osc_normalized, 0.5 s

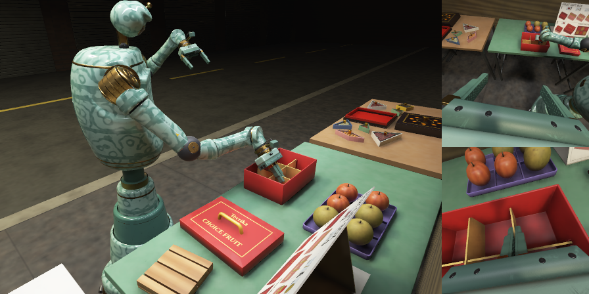R 617 -291 52, 43 -55 -71, -79 -62 0, 2. L 367 363 418, 51 -58 -63, -82 -56 -13, 110. Base. Camera 221 -1210 637, 15 90 -41, 99 -17 -1

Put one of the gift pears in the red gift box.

[-0.002, 0.005, 0.036, 0.010, -0.007, 0.000, 0.56, 0.000, 0.000, 0.000, 0.000, 0.000, 0.000, -1.00, 0.000, 0.000, 0.000]
